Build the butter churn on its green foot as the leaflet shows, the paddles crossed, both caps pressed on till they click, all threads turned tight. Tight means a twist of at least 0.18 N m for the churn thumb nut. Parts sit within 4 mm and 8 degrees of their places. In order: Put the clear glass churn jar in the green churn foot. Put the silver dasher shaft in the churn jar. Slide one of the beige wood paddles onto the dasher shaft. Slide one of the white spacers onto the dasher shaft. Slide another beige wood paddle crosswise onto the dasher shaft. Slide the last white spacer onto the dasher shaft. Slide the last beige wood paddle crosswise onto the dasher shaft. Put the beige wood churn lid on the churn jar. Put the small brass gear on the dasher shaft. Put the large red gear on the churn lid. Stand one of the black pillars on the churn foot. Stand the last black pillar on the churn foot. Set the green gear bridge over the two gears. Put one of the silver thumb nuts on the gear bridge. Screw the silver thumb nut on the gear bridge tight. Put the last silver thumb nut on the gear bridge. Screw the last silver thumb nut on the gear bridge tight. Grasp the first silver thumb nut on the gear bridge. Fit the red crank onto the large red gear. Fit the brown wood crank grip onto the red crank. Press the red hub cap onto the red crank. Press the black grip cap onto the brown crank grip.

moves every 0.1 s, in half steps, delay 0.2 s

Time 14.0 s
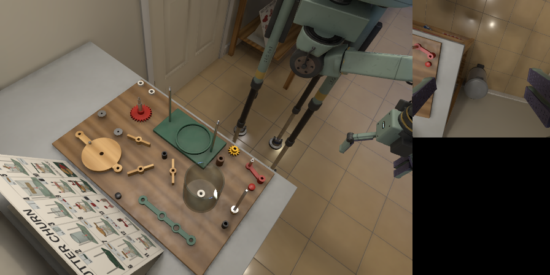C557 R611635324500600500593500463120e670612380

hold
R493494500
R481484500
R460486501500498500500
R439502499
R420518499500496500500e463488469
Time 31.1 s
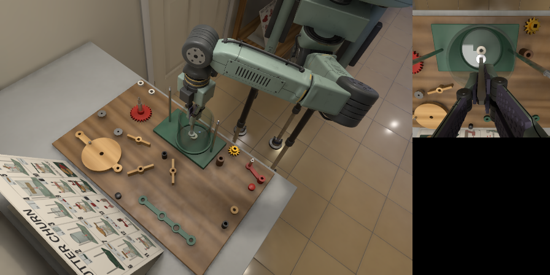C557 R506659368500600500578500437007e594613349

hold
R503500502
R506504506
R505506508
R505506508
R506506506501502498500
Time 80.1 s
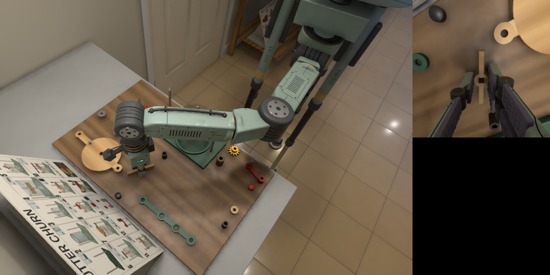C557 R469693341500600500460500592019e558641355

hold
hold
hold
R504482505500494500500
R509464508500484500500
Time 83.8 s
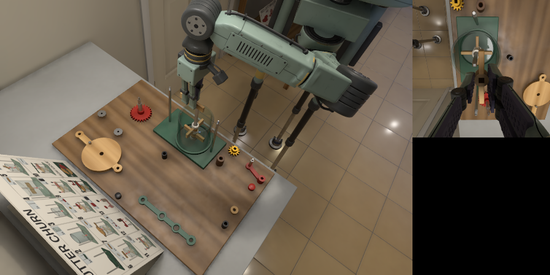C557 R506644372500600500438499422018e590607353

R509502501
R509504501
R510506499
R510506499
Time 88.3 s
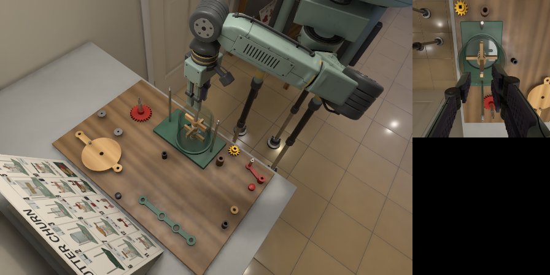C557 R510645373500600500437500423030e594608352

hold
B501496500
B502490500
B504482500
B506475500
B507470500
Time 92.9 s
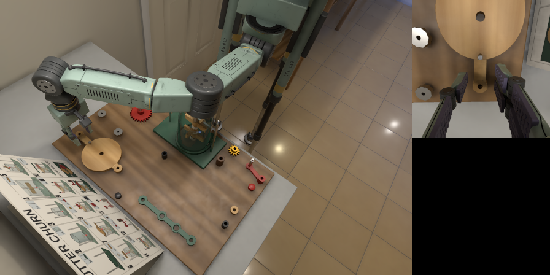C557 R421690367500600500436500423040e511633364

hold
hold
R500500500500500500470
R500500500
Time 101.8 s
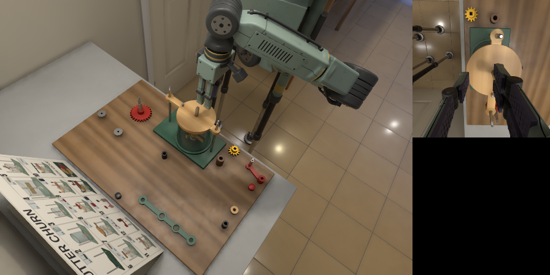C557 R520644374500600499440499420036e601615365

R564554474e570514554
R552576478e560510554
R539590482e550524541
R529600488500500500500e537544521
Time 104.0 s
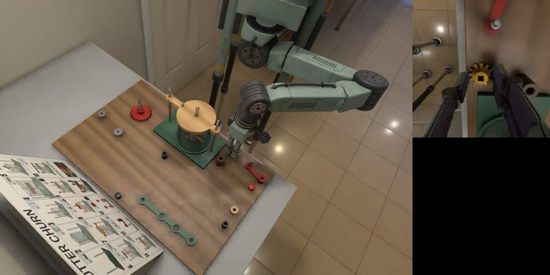C557 R544692363500600500440500420036e632638384

hold
R500500500500498500475
hold
hold
hold
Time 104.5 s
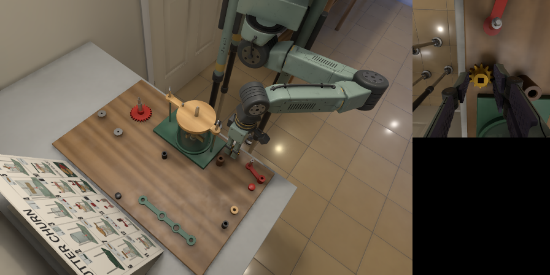C557 R544693363500600500440500420036e632637384

hold
hold
hold
hold
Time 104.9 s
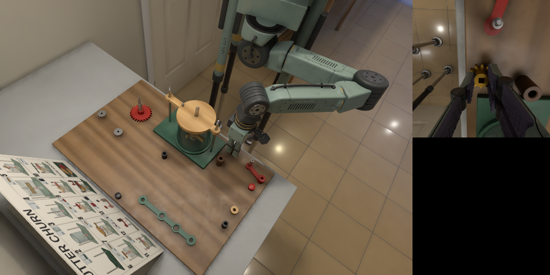C557 R544693363500600500440500420019e632637384

hold
hold
R498482503500506500500
R495462508500512500500
R490444520500522500500
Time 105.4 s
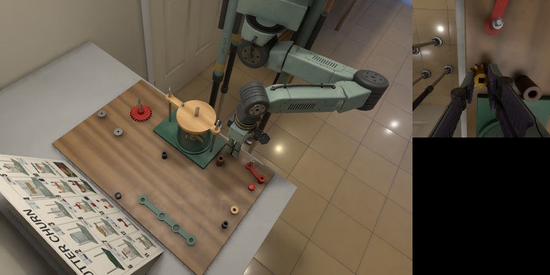C557 R544693363500600500440500420018e632637384

R484434530502534501500e486472491
R478428536502544501500e479470484
R473424535501550498500e473462478
R471422534501552498500e471442486
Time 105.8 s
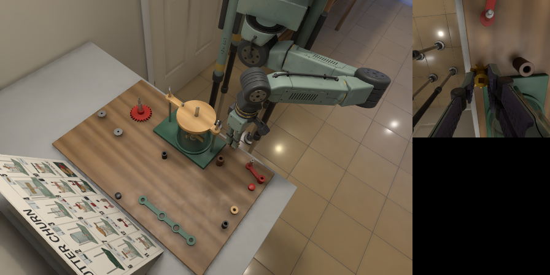C557 R542682367500600499428499430018e630633383

R469424530502552501500e469442490
R467426526502552501500e463462477
R466428521500552500500e454478464
R462440516500552500500e450486459
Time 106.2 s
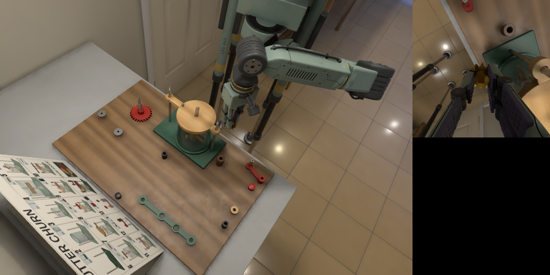C557 R536666374500600499408500462018e625623380

R461452513501552498500e447490457
R461462509501552498500e446494459
R459468505500550500500e449492465
R457470501502550501500e455474481
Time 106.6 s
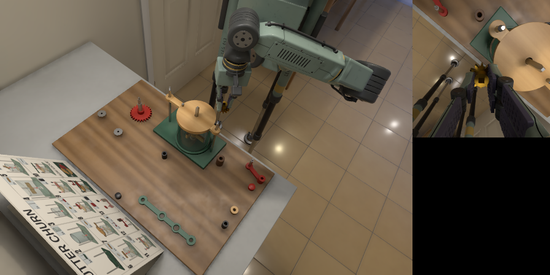C557 R528652378500600500400500500018e614619372

R456472498502550501500e457472485
R460478496499544502500e456488480
R465484492499538502500e458500476
R474492493500528500500
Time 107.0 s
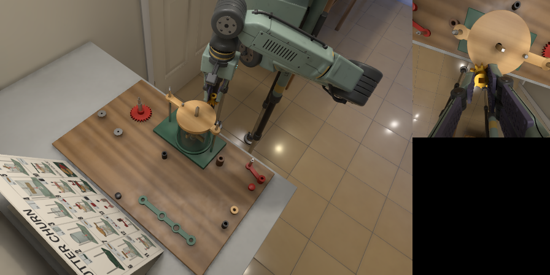C557 R519645379500600501407500537018e603615367

R483498497500518500500
R492500497
R497500498499502502500
hold
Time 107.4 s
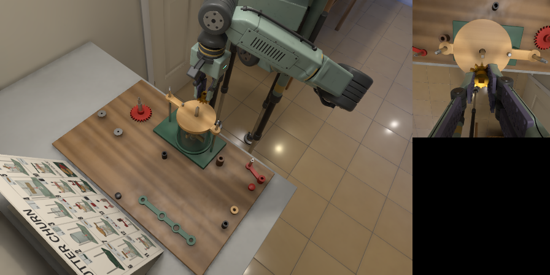C557 R513643377500600500418500557018e596615362

hold
hold
R499502497
R497502493500502500500
R494502491
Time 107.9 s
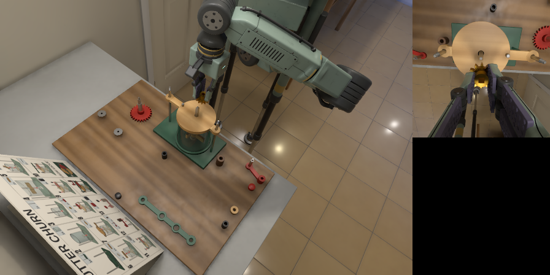C557 R513643377499600500418499558018e596615362

R494502491
R494504491
R494504491500502500500
R493502493
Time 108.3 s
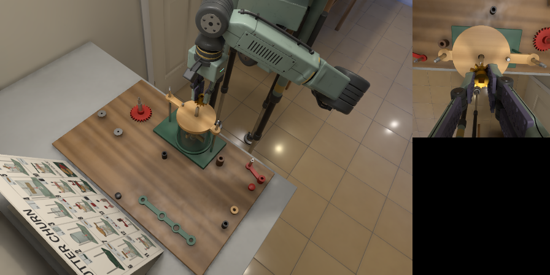C557 R512644375499600500419499558018e595616361

R494502494
R495504492
R495504492
R495506492500502500500
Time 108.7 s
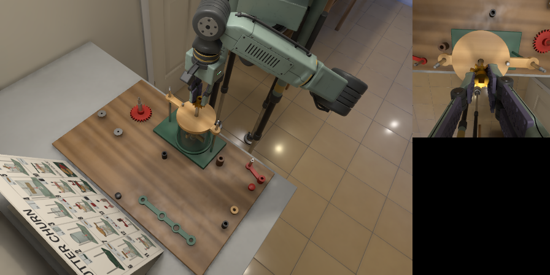C557 R510645374500600500419500559018e594617361

R496508495
R498508496
R500508500e502496504
R500510500e507492507
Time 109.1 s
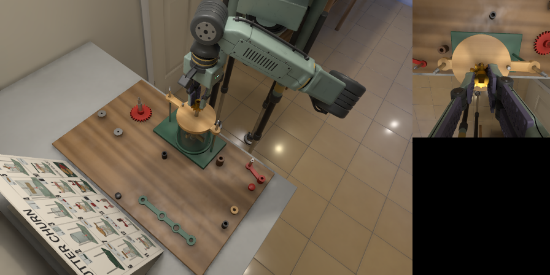C557 R510647372500600500420500560018e593618360

R500510500e510486511
R500510500e511484512
R500510500e510486511
R500510500e506492506
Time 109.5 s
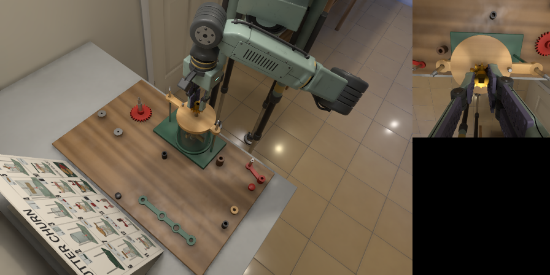C557 R509649372500600500420500560018e594617361

R500510500
R500510500
R500510500
R500510500
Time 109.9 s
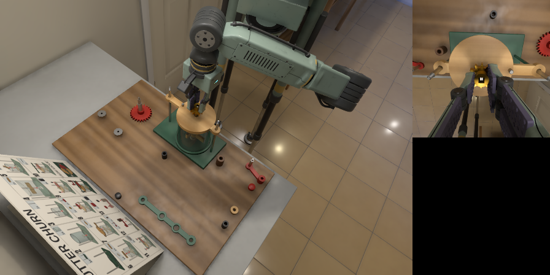C557 R509651372500600500420500560018e596615362

R500510500
R500510500
R500510500
R501510498
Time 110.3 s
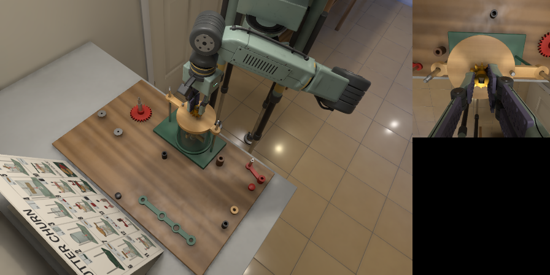C557 R509653372500600500420500560018e596616362

R501510498
R500510500
R501508503
R502506501
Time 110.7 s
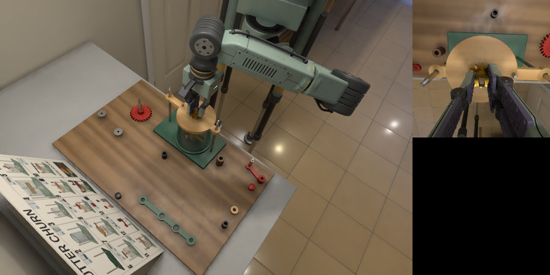C557 R509656372499600500420499560018e596618361

R500502500
hold
hold
R500502500500500500512
hold
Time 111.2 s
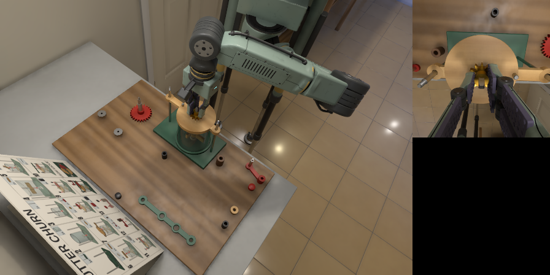C557 R510657372500600500420500560018e596618361

hold
hold
hold
hold
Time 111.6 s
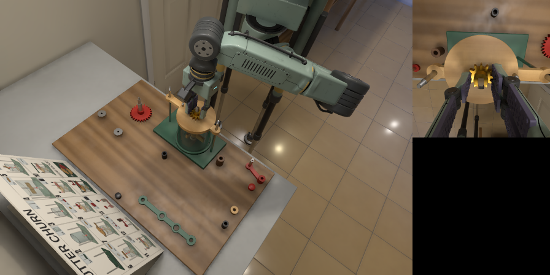C557 R509657372500600500420500560031e596618361

R500490500e500490504
R498472499e496480507
R491456499500500500508e488476504
R478452501e474472500
R460468503e455472496
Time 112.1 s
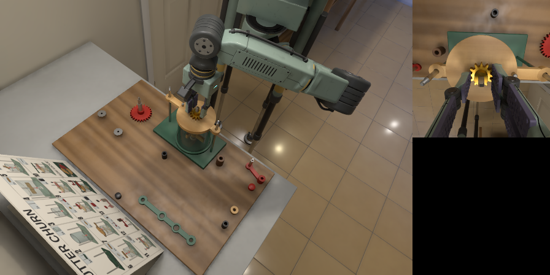C557 R509654372500600500420500560031e596616362

R436488507e438474489
R422514512e425482484
R413534518e419490482
R412546527e415502482
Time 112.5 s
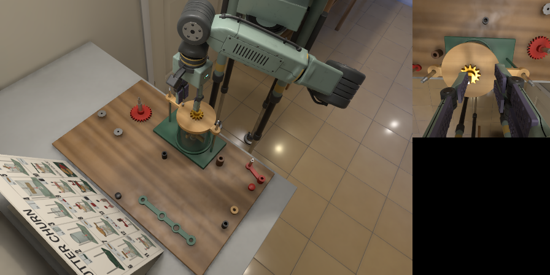C557 R501647373500600500420500560039e587611361

R414550538e406528474
R418550548e406534476
R425552555e412520490
R431552561e417508500
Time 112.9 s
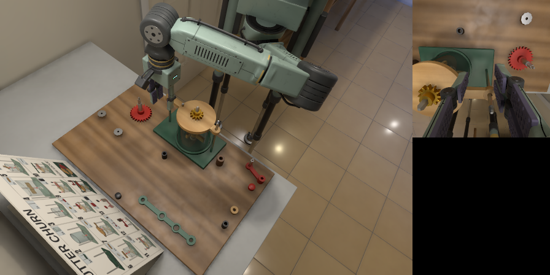C557 R482656379501600500420500560039e568612356

R438550565e421512502
R451552559e426542494
R467558545e444550491
R483554527
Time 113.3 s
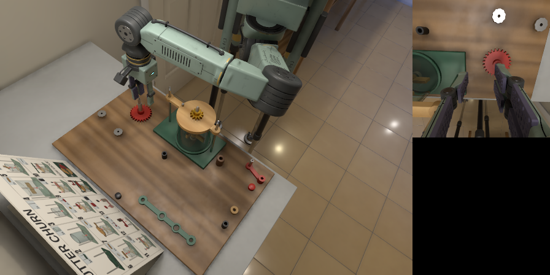C557 R467667391501600500420501560039e549615355

R494542513
R500526504
R499512502
hold
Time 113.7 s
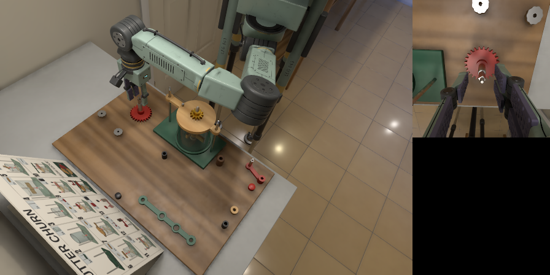C557 R462678398500600500420500560039e541623354

hold
hold
R501516498
R500534500
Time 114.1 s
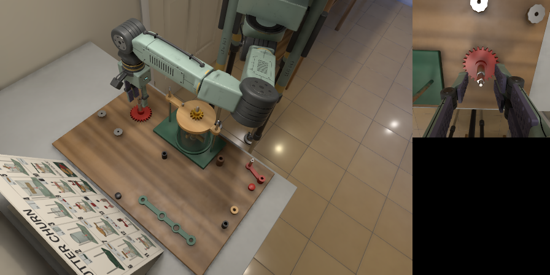C557 R462679398500600500420500560039e541624354

R500550500e498518496
R499554502
R500544500
R500530500
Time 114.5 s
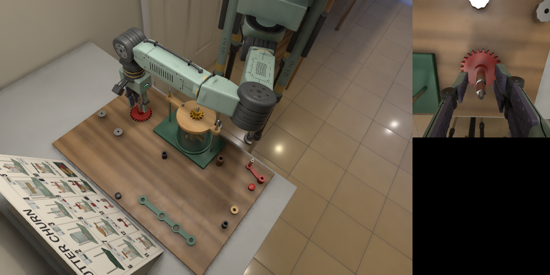C557 R462687398500600500420500560039e540626353

R502516501
hold
hold
R498498499500500500475
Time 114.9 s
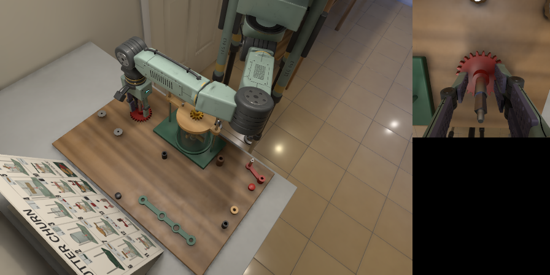C557 R462693398500600500420500560039e540630352

hold
R500500500
hold
hold
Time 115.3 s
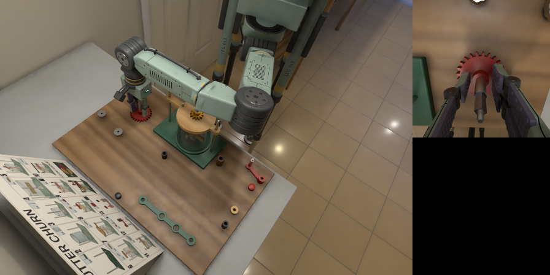C557 R462693398500600500420500560028e540630352

hold
hold
hold
hold
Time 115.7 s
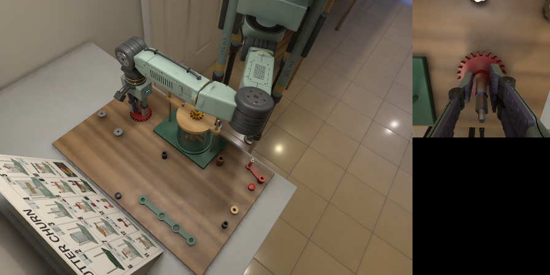C557 R462693398500600500420500560023e540630352

hold
R501484491500502500500
R503468481500506500500
R506452464500510500500e523478500
R511442448500514500500
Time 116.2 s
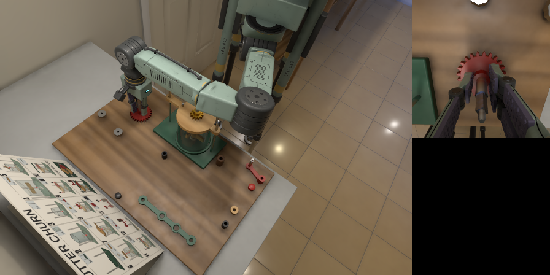C557 R462691397500600500421500561022e540630352

R517434435500516500500
R525432431500520500500
R533428436498524499500e549480500
R540428447498524499500e547476504
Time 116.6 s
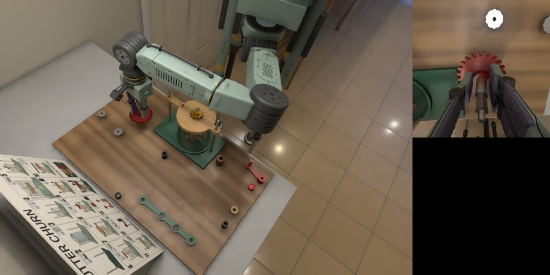C557 R465678385500600501428499569022e547626352

R548424462500524500500e549478505
R556422471500526500500e552480504
R564424488500526500500e551482506
R567428502499524497500e550484508
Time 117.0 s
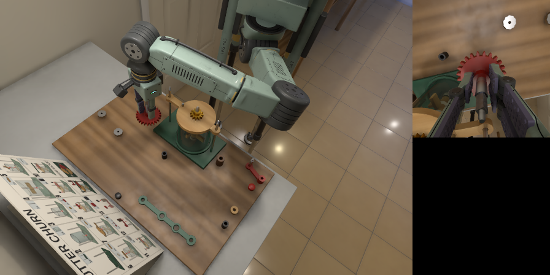C557 R475663375500600501442499581022e559623352

R569440515499522497500e553476514
R566454523501522498500e560464521
R557476526500518500500e555474518
R545500526500512500500e540498508
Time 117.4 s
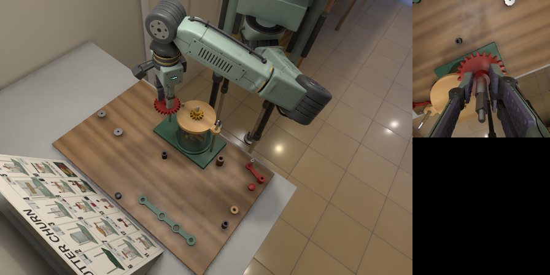C557 R489649376500600500457500590022e570618354

R530516519501508498500e525512502
R519518512501504498500e515514498
R510510506501502498500e507508497
Re503502499
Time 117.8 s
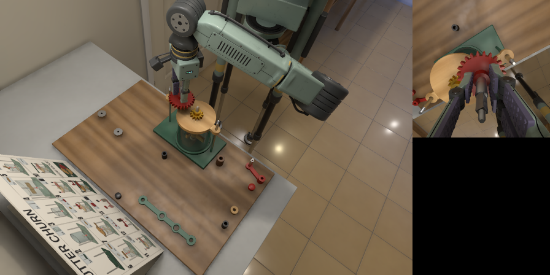C557 R498649380500600500465500594022e580617356

R500500500
hold
hold
hold
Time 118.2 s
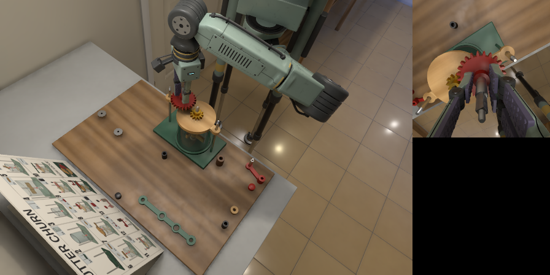C557 R499650381500600500466500594022e581618356

R500500500
R500504500
R500506500
R500506500
R500506500
R497508501
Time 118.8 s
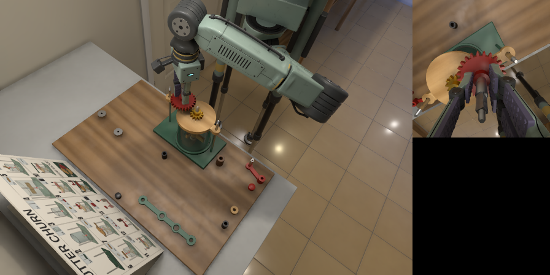C557 R499651381500600500466500594022e581618356

R499508502500498500500
R500508500
R500506500
R500508500
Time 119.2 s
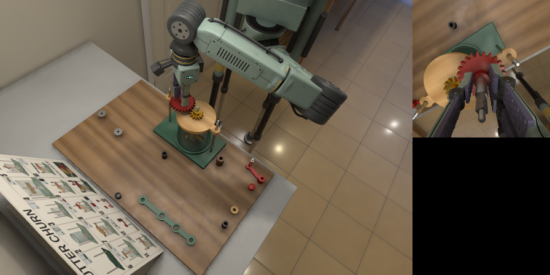C557 R499654381501600500465500594022e581619355

R500508500
R500508500e504500500
R500504500e504498500
Re502498501
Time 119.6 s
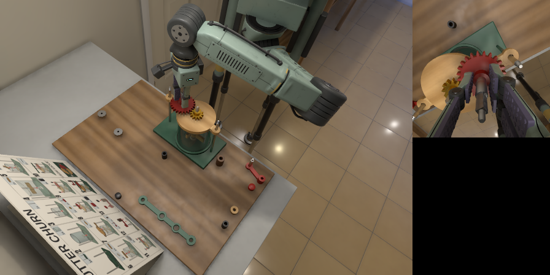C557 R499656381501600500465500594022e581621355

hold
hold
hold
R500502500500500500512
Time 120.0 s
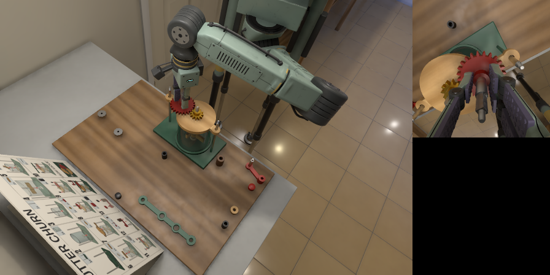C557 R499656381500600500465500594022e581620355

hold
hold
hold
hold
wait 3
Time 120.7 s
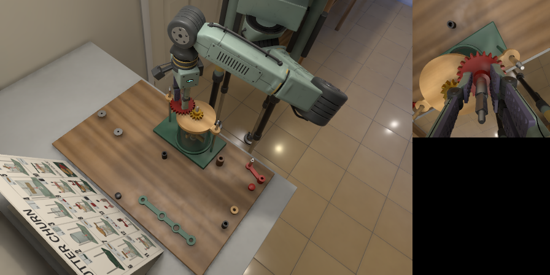C557 R499657380500600500465500594029e581621355

R500488500
R500470500
R500450500e495474508
R497434501e491464511
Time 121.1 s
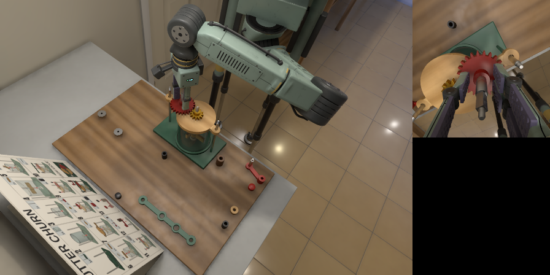C557 R499655380500600500465500594035e581620355

R492432497e484464511
R483444494500498500500e479470508
R471476486500496500500e473482502
R459506479500492500500e469494497
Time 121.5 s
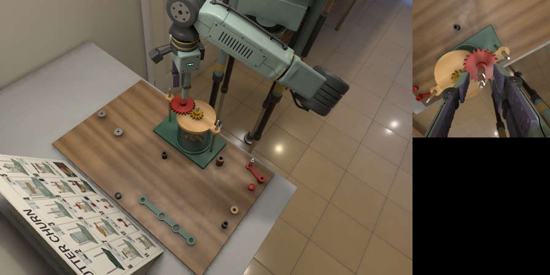C557 R498641380500600500465500594035e579614357

R454538468500490500500e470510491
R455562455500488500500e478524486
R468580449500490500500e492536483
R484588447499490502500e503544483
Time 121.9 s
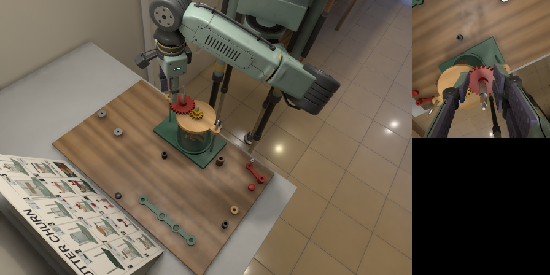C557 R489645375501600501459500591035e573612357

R494596449499490502500e515550484
R504598453499492502500e520552487
R509590459497494501500e525548490
R512580465497496501500e523542493
